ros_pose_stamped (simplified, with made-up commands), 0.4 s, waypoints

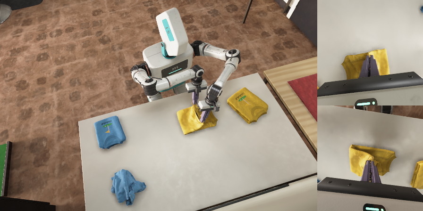R 394 26 125, 25 -12 -96, 18 98 -8, 3. L 535 2 126, 16 -28 -95, -19 -95 25, 3. Base. Camera 955 -420 1344, -47 15 -87, 42 90 -7
right_pose: {position: {x: 0.3939, y: 0.0262, z: 0.1250}, orientation: {x: 0.083, y: 0.986, z: -0.051, w: 0.132}}
right_gripper: {position: 0.0031}
left_pose: {position: {x: 0.5350, y: 0.0019, z: 0.1257}, orientation: {x: 0.983, y: -0.082, z: 0.091, w: 0.137}}
left_gripper: {position: 0.0035}
base: {forward: 0.0000, left: 0.0000, turn_left: 0.000}

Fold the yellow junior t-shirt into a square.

right_pose: {position: {x: 0.4011, y: 0.0672, z: 0.0882}, orientation: {x: 0.082, y: 0.988, z: -0.055, w: 0.118}}
right_gripper: {position: 0.0025}
left_pose: {position: {x: 0.5414, y: 0.0438, z: 0.0885}, orientation: {x: 0.979, y: -0.083, z: 0.067, w: 0.174}}
left_gripper: {position: 0.0028}
